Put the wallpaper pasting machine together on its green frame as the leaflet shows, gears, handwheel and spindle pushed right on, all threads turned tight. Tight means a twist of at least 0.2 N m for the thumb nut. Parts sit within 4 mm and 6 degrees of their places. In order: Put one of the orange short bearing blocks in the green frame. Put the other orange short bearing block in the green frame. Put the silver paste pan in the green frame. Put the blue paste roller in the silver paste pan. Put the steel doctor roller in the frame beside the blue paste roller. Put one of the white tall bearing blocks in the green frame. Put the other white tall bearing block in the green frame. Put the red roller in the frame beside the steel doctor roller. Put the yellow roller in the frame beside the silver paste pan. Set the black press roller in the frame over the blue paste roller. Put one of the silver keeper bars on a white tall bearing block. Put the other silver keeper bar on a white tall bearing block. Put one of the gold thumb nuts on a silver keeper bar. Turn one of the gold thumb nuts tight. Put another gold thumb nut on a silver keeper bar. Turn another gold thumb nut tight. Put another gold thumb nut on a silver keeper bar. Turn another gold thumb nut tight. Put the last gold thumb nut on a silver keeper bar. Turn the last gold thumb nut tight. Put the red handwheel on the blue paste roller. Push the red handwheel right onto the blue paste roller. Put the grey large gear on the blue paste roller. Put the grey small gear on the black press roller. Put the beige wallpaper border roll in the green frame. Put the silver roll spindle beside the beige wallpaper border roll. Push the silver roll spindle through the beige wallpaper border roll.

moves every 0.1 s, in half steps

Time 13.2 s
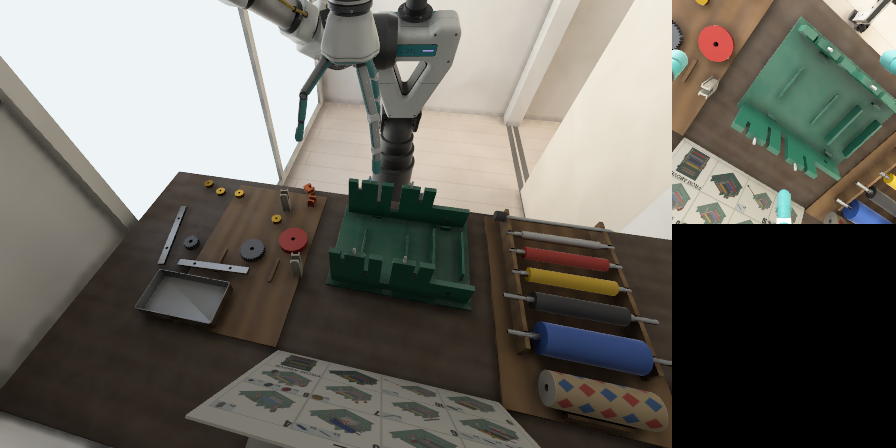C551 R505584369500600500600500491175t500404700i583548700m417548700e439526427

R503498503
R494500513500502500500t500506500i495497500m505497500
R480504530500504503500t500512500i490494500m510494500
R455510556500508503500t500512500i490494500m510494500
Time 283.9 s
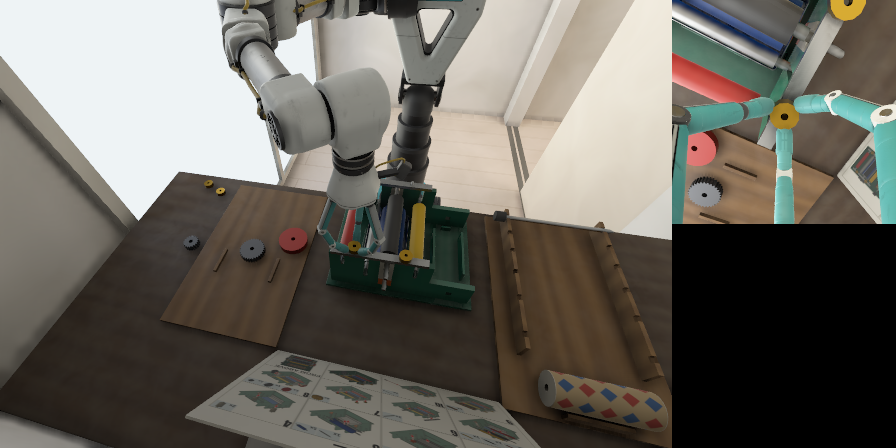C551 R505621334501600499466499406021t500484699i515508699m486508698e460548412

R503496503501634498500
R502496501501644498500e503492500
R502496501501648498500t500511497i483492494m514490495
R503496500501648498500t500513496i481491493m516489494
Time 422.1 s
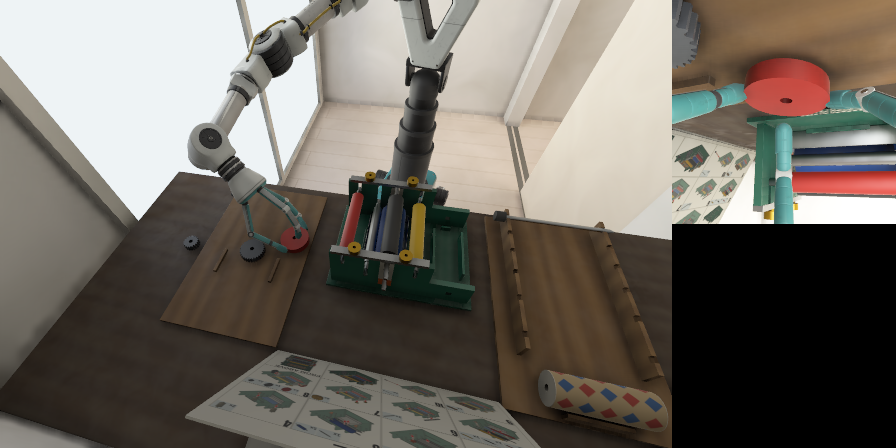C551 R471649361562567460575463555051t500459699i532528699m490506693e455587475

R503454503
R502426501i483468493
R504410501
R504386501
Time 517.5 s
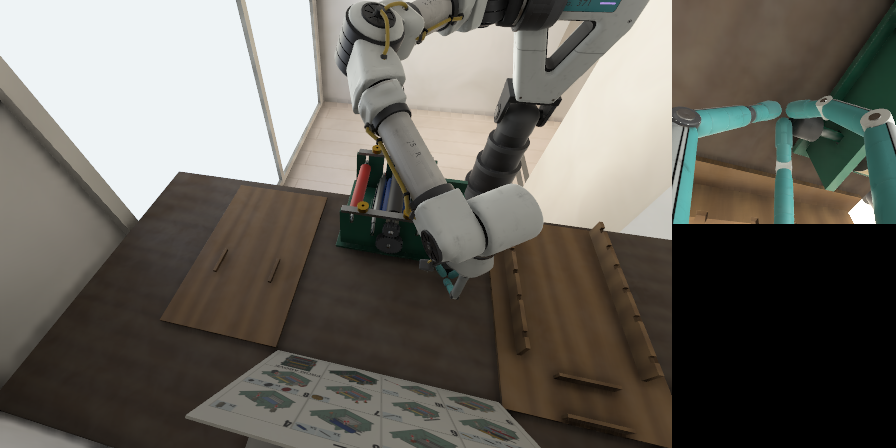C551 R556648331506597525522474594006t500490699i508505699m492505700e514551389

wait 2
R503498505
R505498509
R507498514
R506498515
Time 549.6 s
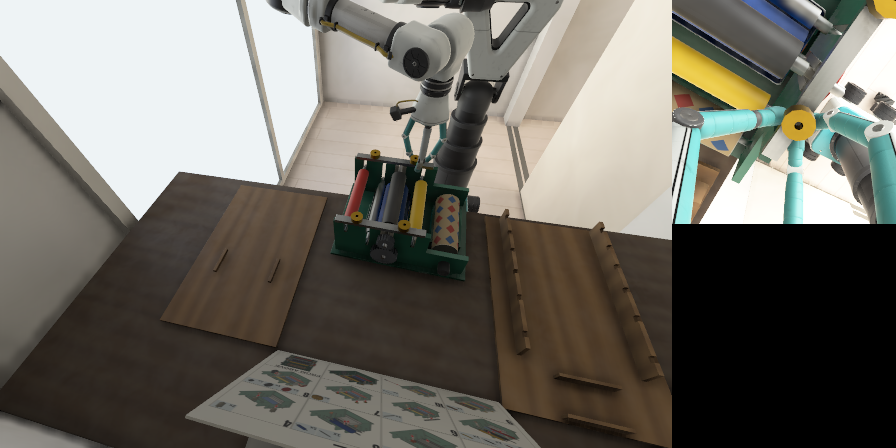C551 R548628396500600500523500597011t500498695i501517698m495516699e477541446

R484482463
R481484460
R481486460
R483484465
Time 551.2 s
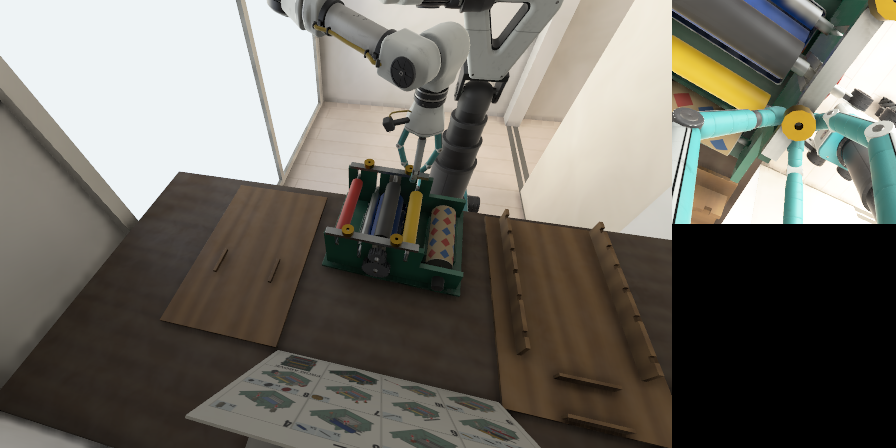C551 R543628386500600500523500597012t500498695i500517698m494516699e477542444

R486482473
hold
hold
R486484473
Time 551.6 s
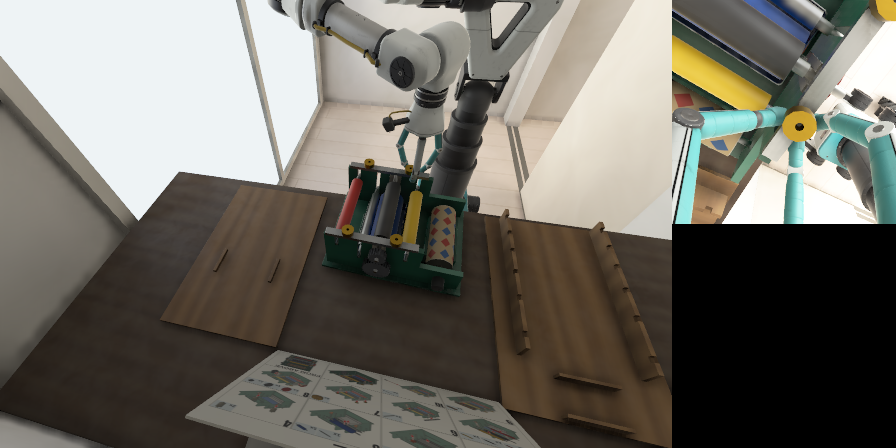C551 R543627386500600500523500597012t500499695i500517698m494517699e477542444

R485484472
R483484467
R483484465
R487480468
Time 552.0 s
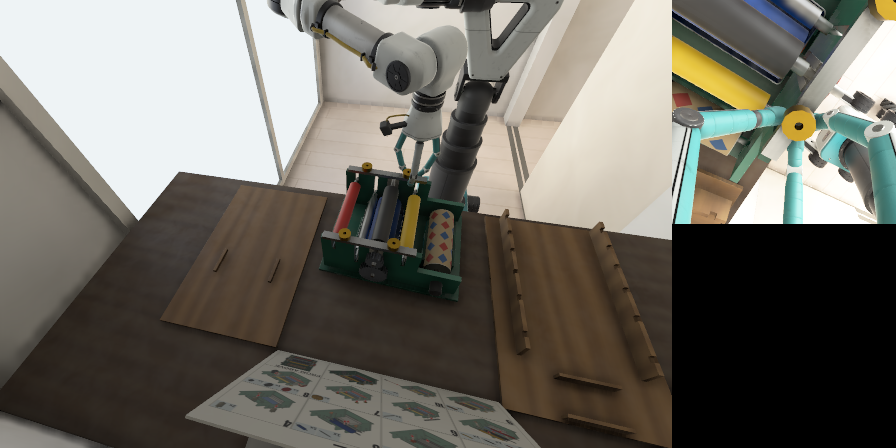C551 R541628384500600500523500597011t500498695i500517698m494516699e478542444

R489476473
R488476471
R487478468
R484480466
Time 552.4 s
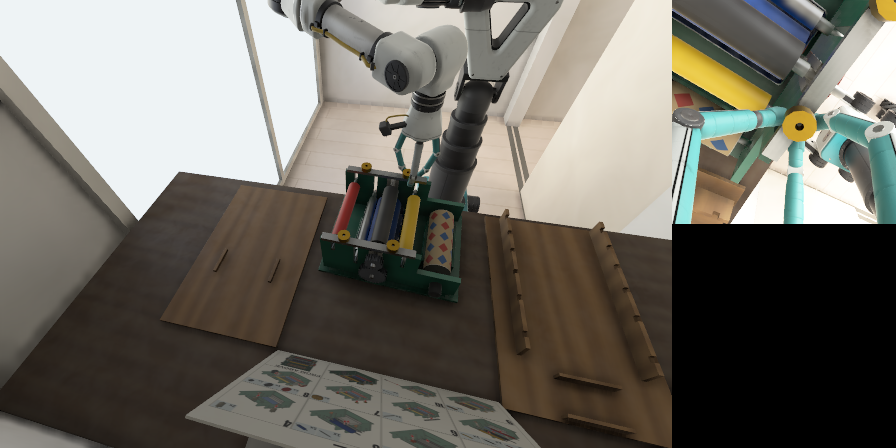C551 R541627383500600500523500597012t500499695i500517698m494517699e478542443

R484482463
R486482464
R489480473
R493478481
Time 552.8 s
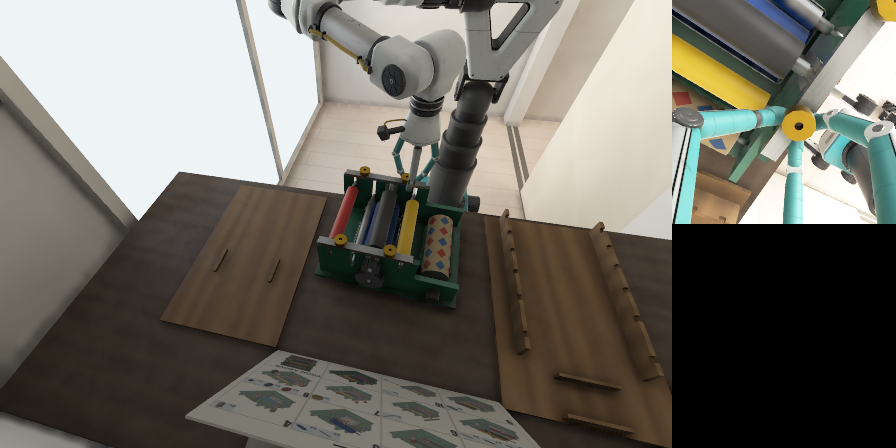C551 R540628380500600500523500597011t500498695i500517698m494516699e478543443

R493478484
R495482488
R495482491
R497484495e499492504
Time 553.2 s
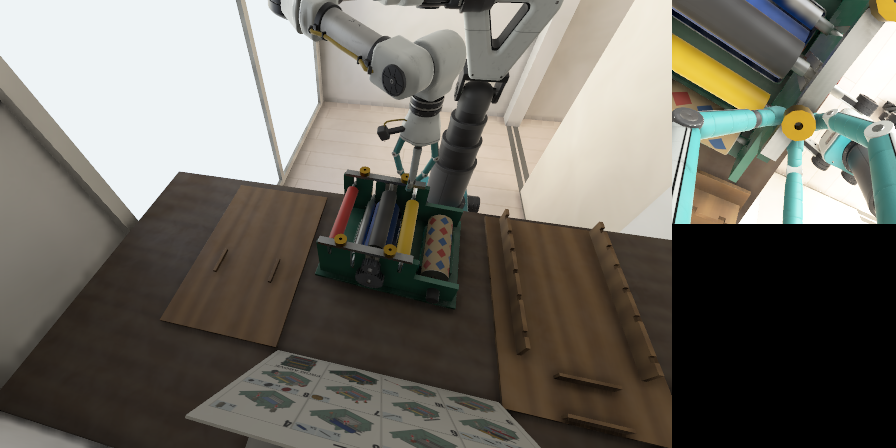C551 R540628380500600500523500597011t500498695i500516698m494516699e478543443

R500484497e498490506
R502484501e499492504
R503486505e498496506
R505488507t500533481e496498507
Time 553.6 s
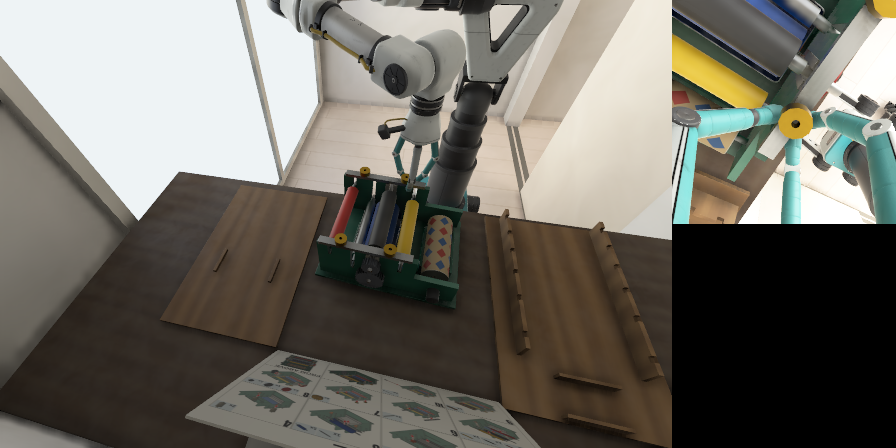C551 R540629381500600499523501597009t500495696i501513698m494512699e478542443

R507492511e495498509
R508494512
R508496515t500537480
R510498516i456465464m547466464
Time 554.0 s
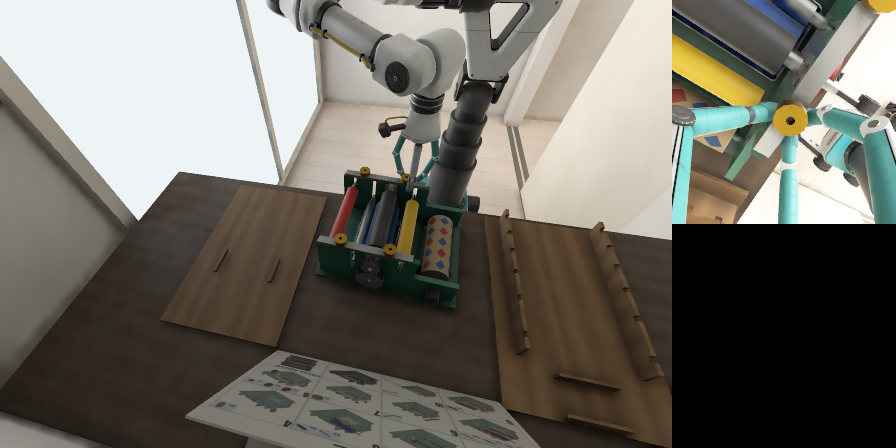C551 R541629382499600498523502597006t500491697i501509698m495508698e478542444

R510498516
R510500516
hold
R510500513t500542479
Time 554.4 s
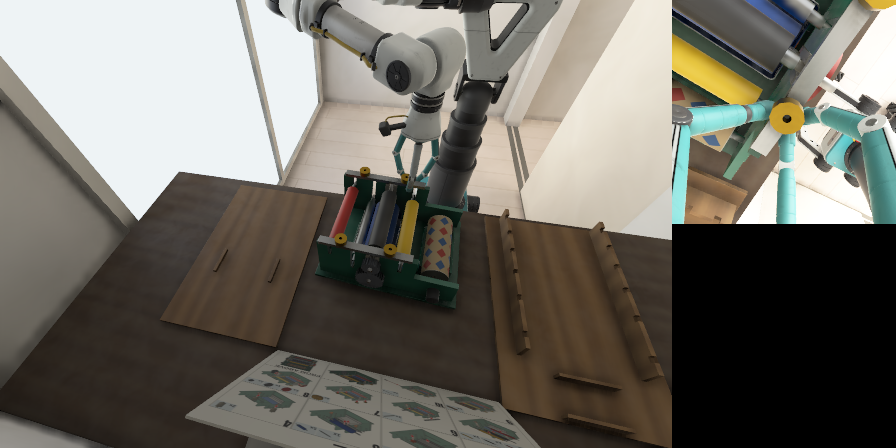C551 R541629383499600497524503597005t500488697i501507698m495506698e477542444

Ri456469465
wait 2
R508500509t500523491i476483485m526483485
R506500508t500501500i499500500m500500501
R505500507t500499500i501501500m499501500
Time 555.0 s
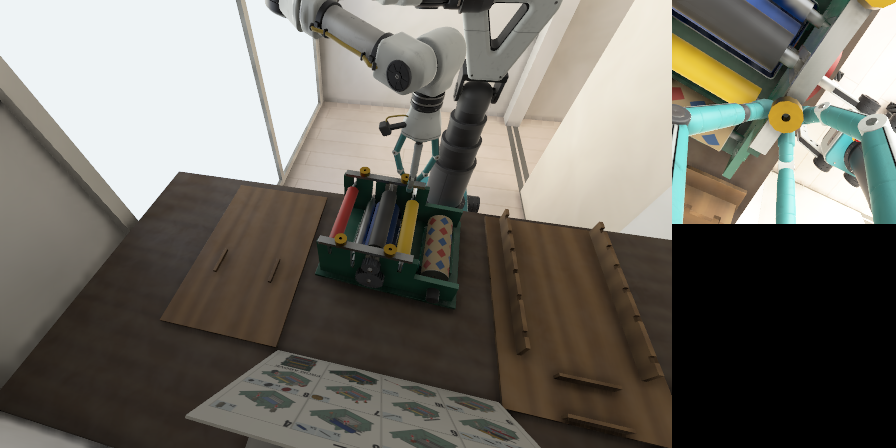C551 R541629383499600497523503597008t500485698i503507698m494506699e478542444

R502500504t500499500i501501500m499501500
R500502500t500500499i501501499m499501499
Rt500500499i501501499m499501499
Rt500491500i512505500m490505500
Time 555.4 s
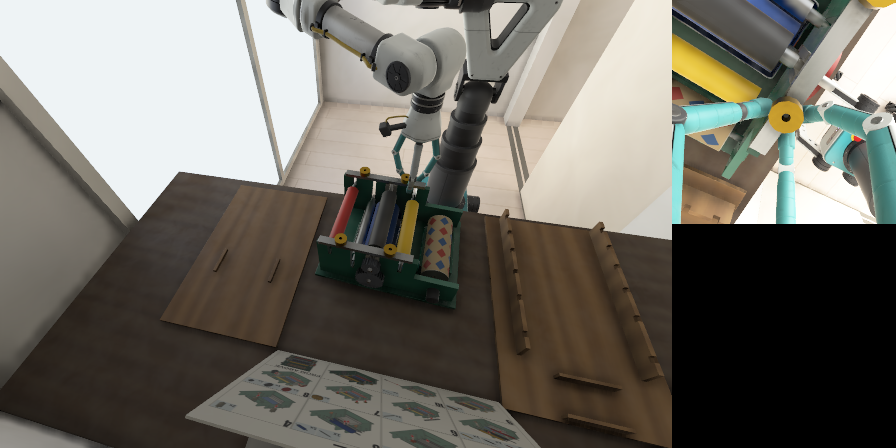C551 R541629383499600498523502597013t500483697i505508698m492508698e478542444

Rt500482502i518507502m485507501
Rt500486502i516505502m486506501
Rt500496501i509502501
Rt500503500
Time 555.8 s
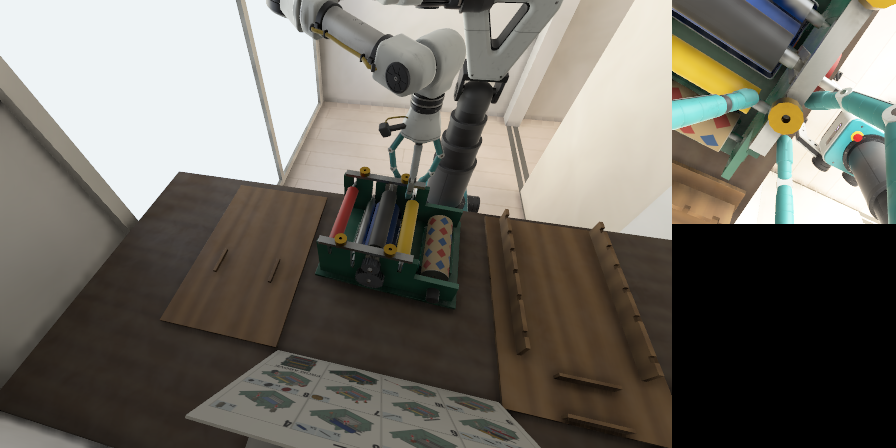C551 R541629383499600498523502597045t500469699i523514700m476514699e478542444

Rt500504500i502500500
hold
hold
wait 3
R502480501
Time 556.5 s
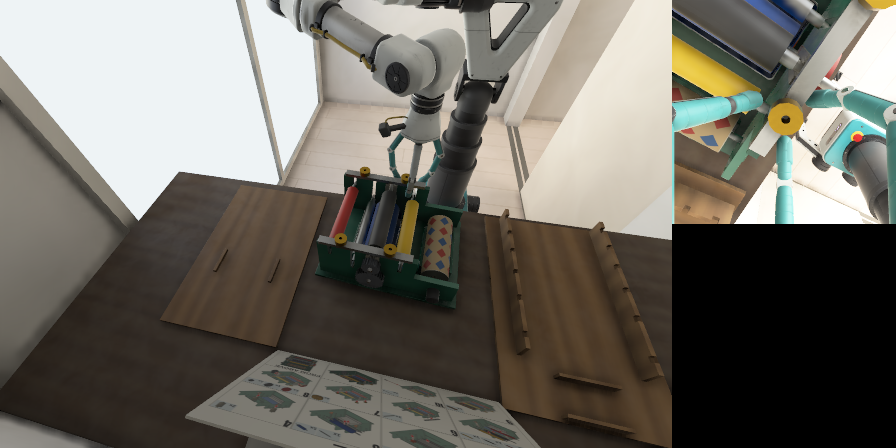C551 R541629383499600498523502597044t500472699i524514700m476515699e478542444

R502464501
R502450501
R503444503
R503434503
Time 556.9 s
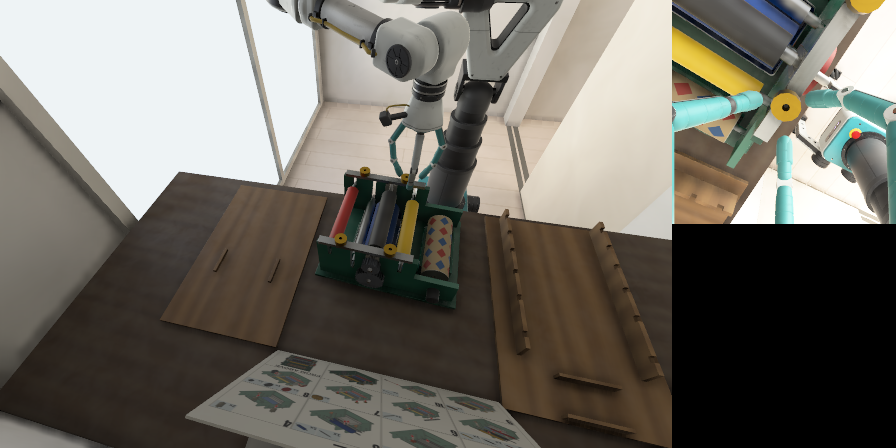C551 R541622383499600498523502597044t500472699i524514700m476515699e477540445

R502426501
R495418496
R486418488e501468511
R462434468
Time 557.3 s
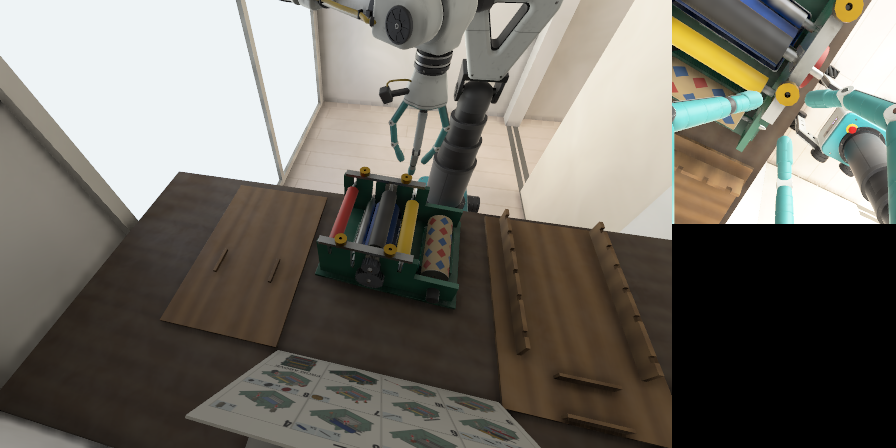C551 R539610382499600498523502597044t500472699i524514700m476515699e478536446

R436456449
R413480432
R400492424
R394498418
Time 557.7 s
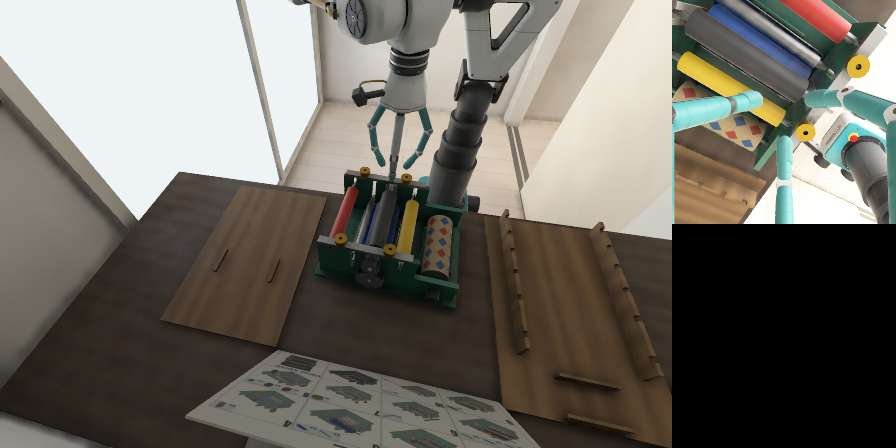C551 R525606371500600499523501597044t500472699i524514700m476515699e477535447

R392500417
R392500417
R392502417e516508469
R392500417e520506464
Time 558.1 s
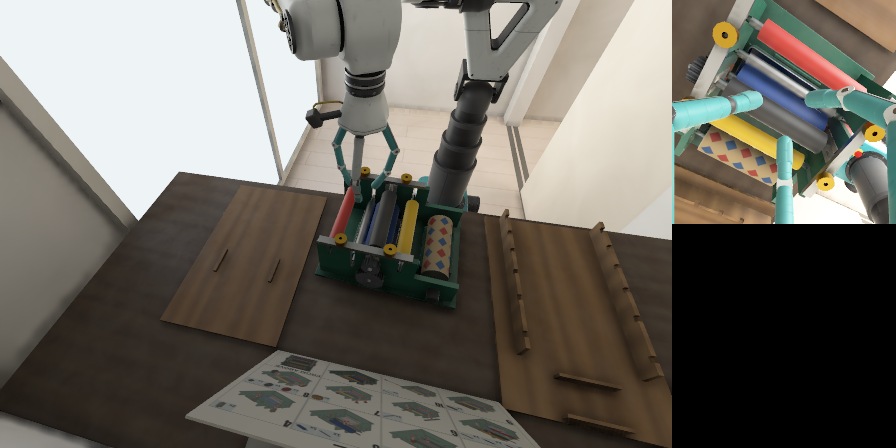C551 R507606357500600499523501597044t500472699i524514700m476515699e479536443

R391500419e526504457
R392500417
R392500417
R397500421
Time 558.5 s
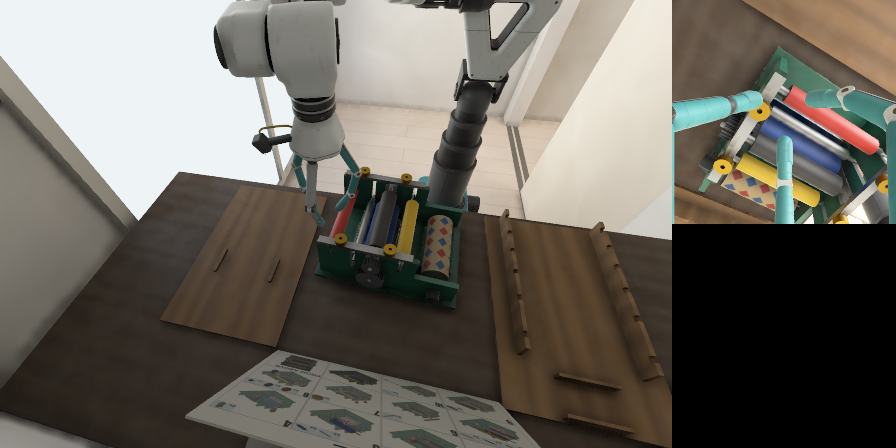C551 R489607343500600499523501597044t500472699i524514700m476515699e484537435

R404500427
R422498440
R444498455
R468498473
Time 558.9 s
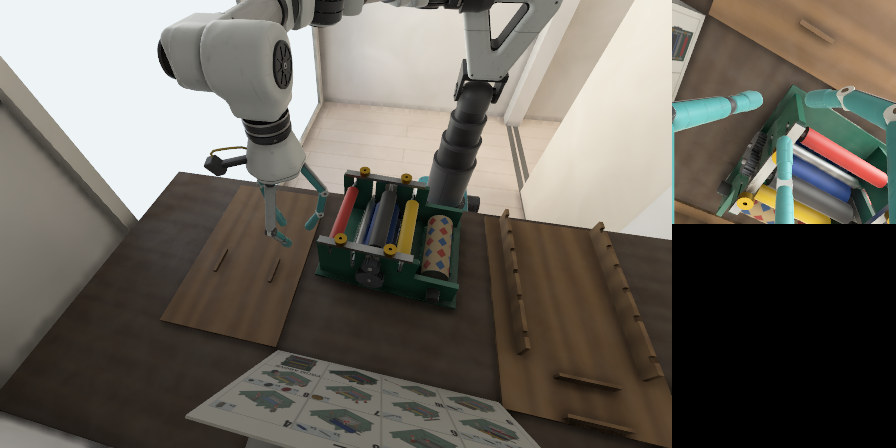C551 R477607333501600499523501597044t500472699i524514700m476515699e493540423

hold
hold
hold
R503496503
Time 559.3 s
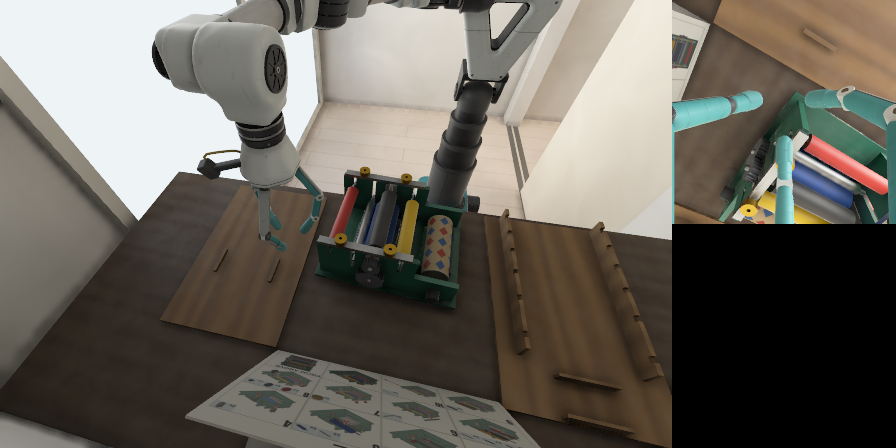C551 R475608332500600498523502597044t500472699i524514700m476515699e496540421

hold
hold
hold
hold
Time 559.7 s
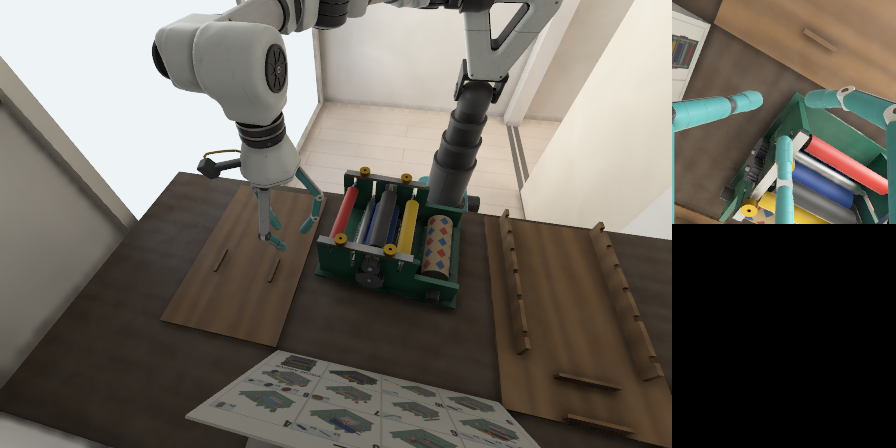C551 R475607332500600498523502597044t500472699i524514700m476515699e496540421

hold
hold
hold
hold
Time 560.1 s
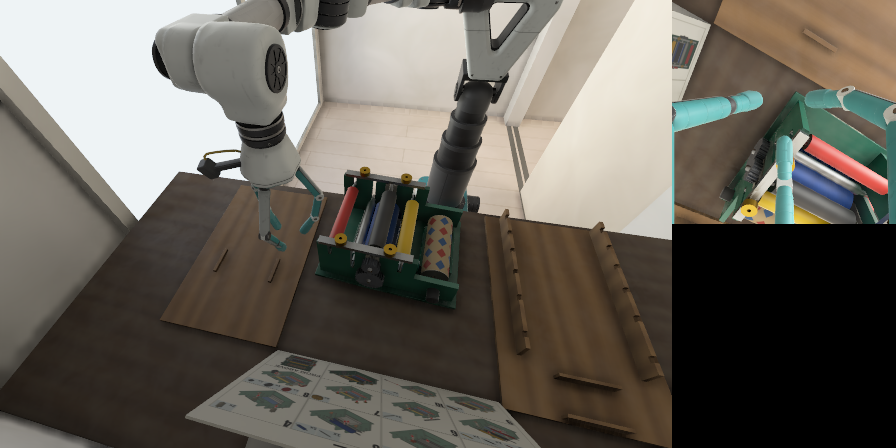C551 R475607332499600498523502597044t500472699i524514700m476515699e496540421

done
